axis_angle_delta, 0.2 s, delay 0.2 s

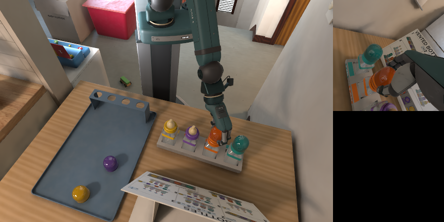R 654 133 171, 1 1 -100, 98 18 1, 48, tips 15 14 124, 21 77 126, 4 76 125. Base. Camera 1001 -118 812, -59 10 -80, 14 99 2

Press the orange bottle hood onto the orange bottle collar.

position: 0.0 0.0 -1.7; rotation: 0.86 -0.18 0.49 0.2; gripper: 3.4; thumb: 0.1 1.4 -0.2; index: -0.1 -0.9 -0.1; middle: 0.0 -0.5 -0.1
base: 0.0 0.0 0.0
